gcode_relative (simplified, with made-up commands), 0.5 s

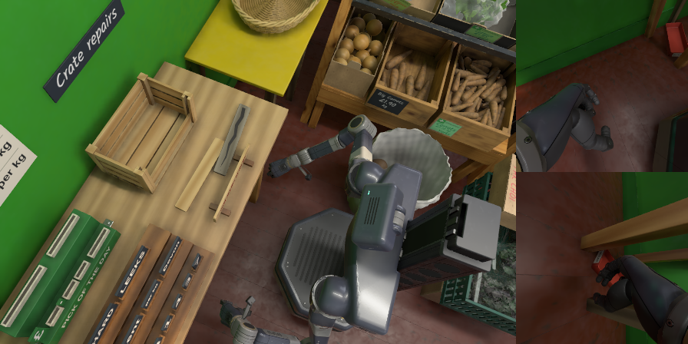R 415 -366 126, 30 -30 -91, 59 81 -8, 20, tips 14 29 124, 23 64 125, 6 64 125, -10 40 66, -21 39 59. L 340 321 347, -27 -34 -90, -96 3 27, 30, tips 16 -16 107, 16 -78 107, 6 -44 74, -10 -40 66, -22 -39 60. Camera 326 401 1883, 9 -38 -92, -93 -36 6

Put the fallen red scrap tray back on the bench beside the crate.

T1 G91 G1 X73.5 Y8.2 Z-42.0 A-2.0 B-0.8 C2.7 S20.1
